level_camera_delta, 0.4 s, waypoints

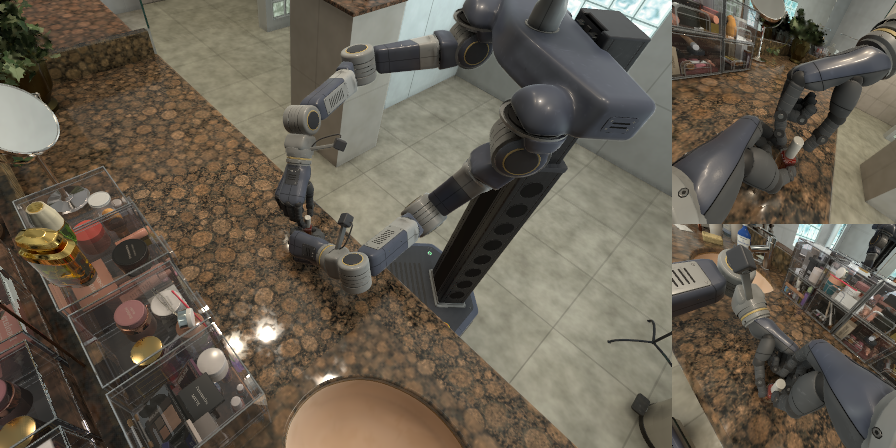R -14 717 588, 24 96 -10, -38 0 -93, 13, tips 15 27 124, 15 66 126, 7 43 74, -10 41 66, -21 40 59. L -11 762 587, 4 56 83, 100 0 -5, 11, tips 15 -29 124, 15 -64 125, 7 -45 63, -10 -43 56, -22 -42 51. Camera 787, 7 78 62, 100 -8 0

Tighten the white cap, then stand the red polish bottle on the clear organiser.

R500500500500500500492t500503500i500492500m500500500r500500500l500500500 L500502500500500500489t502471489i506531487m500500500r500500500l500500500
